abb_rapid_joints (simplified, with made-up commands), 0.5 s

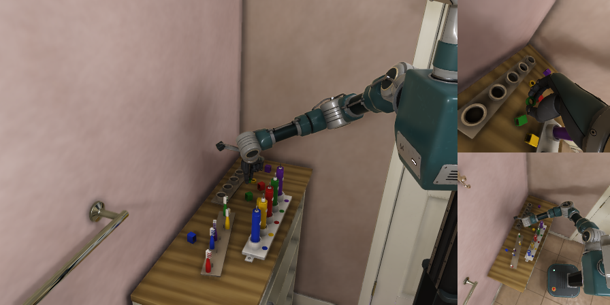R joints 22 56 -40 84 27 -94 121, 445 -480 931, 0 0 -100, -21 -98 0, 18, tips 15 31 124, 24 65 125, 6 64 125, -10 41 57, -22 42 52. Torso joints 901. Base. Camera 489 792 1703, 2 -89 -46, -100 -3 1
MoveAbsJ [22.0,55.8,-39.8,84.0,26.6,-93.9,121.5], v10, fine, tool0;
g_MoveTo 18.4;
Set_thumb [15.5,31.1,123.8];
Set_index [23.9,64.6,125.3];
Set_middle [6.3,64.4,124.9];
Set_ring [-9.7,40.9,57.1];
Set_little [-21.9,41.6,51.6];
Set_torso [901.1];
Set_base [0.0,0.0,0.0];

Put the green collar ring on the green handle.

MoveAbsJ [16.6,72.4,-37.7,115.4,33.9,-98.7,120.1], v300, fine, tool0;
g_MoveTo 2.6;
Set_thumb [16.7,42.6,120.9];
Set_index [22.6,59.1,124.3];
Set_middle [5.9,57.7,123.1];
Set_ring [-9.8,43.7,55.3];
Set_little [-21.6,41.7,51.4];
Set_base [-0.1,-0.1,0.0];
